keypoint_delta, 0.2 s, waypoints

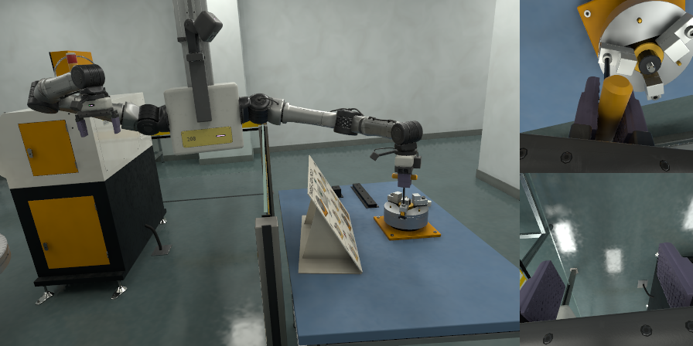R -538 165 1126, 0 100 0, -99 0 -11, 94. L 458 429 1119, 0 100 0, 49 0 87, 17. Base. Camera 628, -3 30 95, 100 9 0

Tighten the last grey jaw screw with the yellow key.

R500499500 L500500500504500484496500516 B500500500
